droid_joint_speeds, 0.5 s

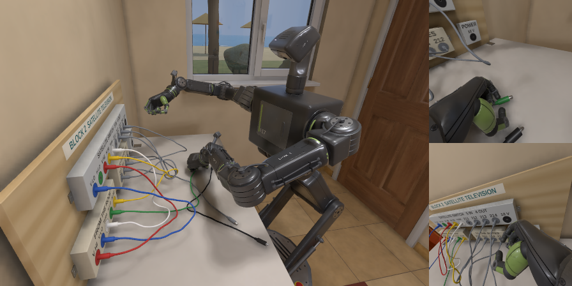R joints 124 105 -112 111 111 -46 40, 433 -391 239, 27 77 -58, 94 -34 -1, 10, tips 17 29 106, 18 65 108, 6 44 74, -10 40 66, -21 39 59. L joints 71 -3 -102 97 45 -40 79, 280 -256 -3, -37 -34 -87, -68 74 0, 10, tips 17 -29 106, 18 -65 107, 6 -44 74, -10 -40 66, -21 -39 60. Torso joints 376. Base. Camera 645 551 574, -43 -78 -45, -88 47 3

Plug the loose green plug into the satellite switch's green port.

[0.00, 0.00, 0.00, 0.00, 0.00, 0.00, 0.00, 0.89, 0.000, 0.000, 0.000, 0.000, 0.000, 0.000, 0.000, 0.000, 0.000, 0.000, 0.000, 0.000, 0.000, 0.000, 0.000, 0.00, 0.00, 0.00, 0.00, 0.00, 0.00, 0.00, 0.97, 0.001, -0.011, 0.000, 0.001, 0.010, 0.000, 0.000, 0.000, 0.000, 0.000, 0.000, 0.000, 0.000, 0.000, 0.000, -0.001, 0.000, 0.000, 0.000]
